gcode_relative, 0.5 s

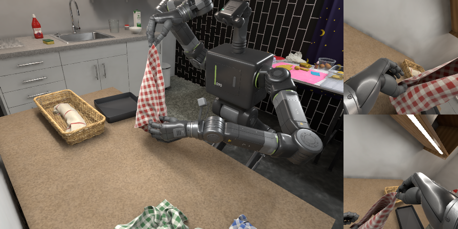R 518 -57 428, 40 -9 -91, 72 -59 37, 0, tips 16 43 125, 21 54 126, 5 45 124, -12 47 121, -28 49 110. L 566 25 167, -8 -98 -17, -99 7 8, 25, tips 15 -27 124, 21 -67 125, 4 -66 125, -12 -67 122, -28 -69 109. Base. Camera 1006 583 603, -59 -64 -50, -75 66 4

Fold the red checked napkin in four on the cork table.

T2 G91 G1 X-2.2 Y-0.3 Z-0.3 A0.0 B0.0 C0.0 S9.7
T2 M100 (thumb) 0.0 -6.0 0.0
T2 M100 (index) 0.0 5.7 0.1
T2 M100 (middle) 0.0 7.8 0.1
T2 M100 (ring) 0.0 7.5 0.1
T2 M100 (little) 0.7 9.4 0.1
